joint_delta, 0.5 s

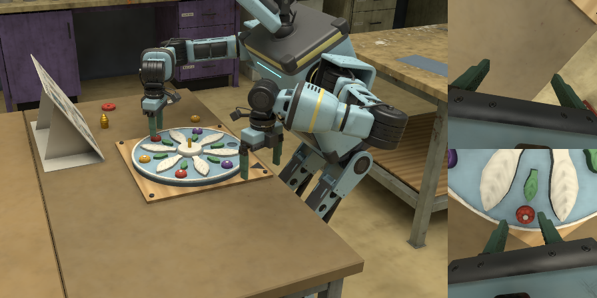R joints 113 22 -81 87 84 -96 102, 548 -89 69, 0 0 -100, 62 79 0, 53. L joints 131 80 -89 118 -81 101 -34, 405 408 144, -1 0 -100, -96 -30 1, 110. Torso joints 381. Base. Camera 1002 1499 835, -36 -81 -46, -92 40 1

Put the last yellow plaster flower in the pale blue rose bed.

R497653519738537478515501 L499500499500499499500500 T501 B500500500
